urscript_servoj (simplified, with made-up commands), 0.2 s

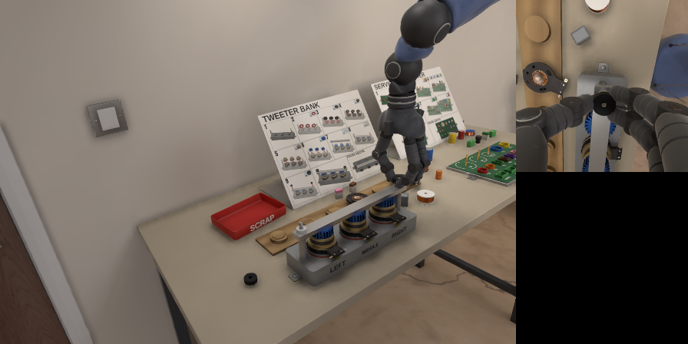R joints 136 29 -131 119 -58 27 2, 664 -149 994, -1 0 -100, -99 16 1, 16, tips 0 -20 175, 15 19 177, -15 18 176. Torso joints 580. Base. Camera 296 594 1382, 71 -58 -40, -66 -74 -11
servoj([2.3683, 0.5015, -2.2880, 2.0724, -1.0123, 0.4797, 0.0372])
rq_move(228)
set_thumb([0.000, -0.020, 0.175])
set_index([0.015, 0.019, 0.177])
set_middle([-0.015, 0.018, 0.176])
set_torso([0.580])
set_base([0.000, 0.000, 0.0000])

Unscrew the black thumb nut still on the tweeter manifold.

servoj([2.3931, 0.4843, -2.3257, 2.0829, -0.9688, 0.4764, -0.3749])
rq_move(253)
set_thumb([0.000, 0.013, 0.157])
set_index([0.015, -0.009, 0.165])
set_middle([-0.015, -0.007, 0.165])
set_torso([0.582])
set_base([0.000, 0.000, -0.0002])
